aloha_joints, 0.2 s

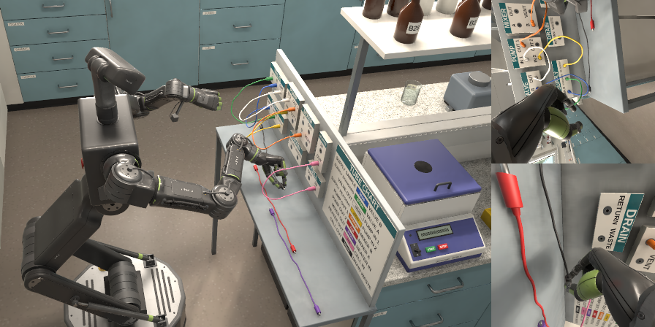R joints 67 7 -79 78 1 -99 29, 610 -86 55, 25 -76 -60, 96 26 8, 2, tips 16 34 124, 16 57 126, 6 45 63, -10 43 56, -22 42 51. L joints 23 45 -12 142 18 -96 -21, 447 315 148, 48 64 -60, -80 60 0, 12, tips 15 -28 124, 15 -66 126, 7 -43 74, -10 -40 66, -22 -39 60. Torso joints 370. Base. Camera 9 -1384 1373, 25 71 -66, 96 -27 7
[0.404, 0.792, -0.205, 2.479, 0.321, -1.667, -0.362, 0.12, 0.015, -0.028, 0.124, 0.015, -0.066, 0.126, 0.007, -0.043, 0.074, -0.010, -0.040, 0.066, -0.022, -0.039, 0.060, 1.173, 0.128, -1.371, 1.369, 0.024, -1.724, 0.503, 0.02, 0.016, 0.034, 0.124, 0.016, 0.057, 0.126, 0.006, 0.045, 0.063, -0.010, 0.043, 0.056, -0.022, 0.042, 0.051, 0.370, 0.000, 0.000, 0.000]

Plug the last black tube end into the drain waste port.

[0.404, 0.792, -0.205, 2.480, 0.321, -1.668, -0.362, 0.12, 0.015, -0.027, 0.125, 0.015, -0.066, 0.125, 0.006, -0.044, 0.074, -0.010, -0.040, 0.066, -0.021, -0.039, 0.060, 1.156, 0.143, -1.367, 1.459, 0.030, -1.821, 0.496, 0.01, 0.018, 0.047, 0.120, 0.019, 0.043, 0.121, 0.006, 0.044, 0.063, -0.010, 0.043, 0.056, -0.021, 0.042, 0.050, 0.370, 0.000, 0.000, 0.000]
